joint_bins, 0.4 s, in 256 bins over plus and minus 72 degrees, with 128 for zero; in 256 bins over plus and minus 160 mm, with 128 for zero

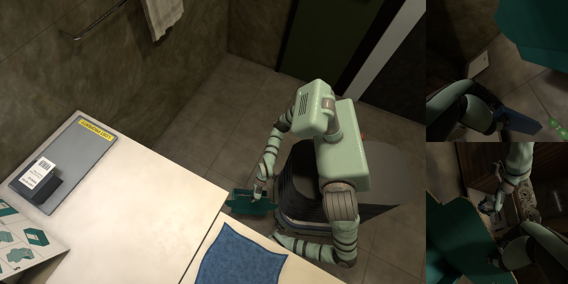R joints 47 18 -60 100 31 -61 -4, 416 93 416, 35 0 -94, 1 100 0, 0, tips 12 35 104, 17 44 105, 4 45 104. L joints 2 27 -12 96 24 -36 20, 370 287 289, -9 -1 -100, -98 16 8, 10, tips 12 -27 104, 17 -49 105, 4 -50 105. Torso joints 17. Base. Camera 561 510 1757, 6 -49 -87, -100 -9 -2

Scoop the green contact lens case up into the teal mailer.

127 125 125 111 120 146 122 0 128 128 128 128 128 128 128 128 128 136 130 122 108 131 143 122 0 129 128 129 128 128 128 128 128 128 128 128 128 128
